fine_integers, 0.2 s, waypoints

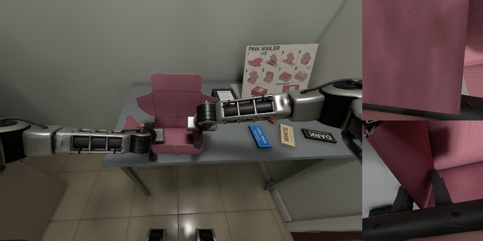R 474 -77 50, 43 0 -90, 2 100 1, 27. L 478 123 43, 75 0 -66, 0 100 0, 2. Base. Head 0 49. Camera 116 1 514, 66 0 -75, 0 -100 0
47354,-7680,4968,268,26950,47,2661,47774,12316,4278,-20,22956,15,250,0,0,0,12,8488

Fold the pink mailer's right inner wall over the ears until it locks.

47470,-8371,3174,283,27089,-54,1702,47701,12205,3192,16,22739,7,34,19,1,0,7,8487
